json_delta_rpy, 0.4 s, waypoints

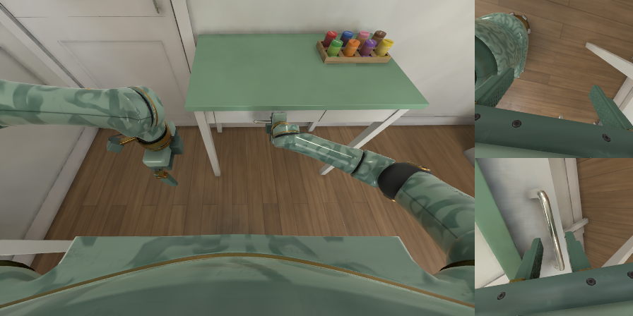R 612 -152 754, 79 0 -62, -62 -1 -79, 34. L 363 178 871, 0 0 -100, 100 3 0, 110. Base. Head 0 62. Camera 159 0 1285, 47 0 -88, 0 -100 0

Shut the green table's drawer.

{"right": {"position": {"x": -50.1, "y": -23.3, "z": 29.3}, "rotation": {"roll": 0.0, "pitch": 6.0, "yaw": 0.0}, "grip": 0.59}, "left": {"position": {"x": 0.0, "y": 0.0, "z": -0.1}}, "base": {"forward": 0.1, "left": 0.0, "turn_left": 0.0}}
